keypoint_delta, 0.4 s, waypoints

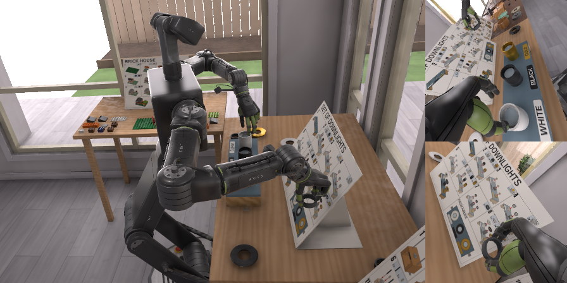R 229 729 822, -1 100 0, 84 1 54, 42, tips 15 17 124, 24 75 125, 6 75 125, -10 42 57, -22 42 51. L 84 769 1343, 1 100 1, -37 -1 93, 58, tips 16 -10 125, 24 -83 125, 6 -84 125, -10 -41 64, -22 -39 59. Base. Camera 1752, -4 52 85, 100 8 0

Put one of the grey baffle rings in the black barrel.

R474509618526500491474500504t501513498i499492499m500494498r499501499l500500500 L494507581482501485519501517t500500500i500500500m500500500r500500501l500500499 B500500500
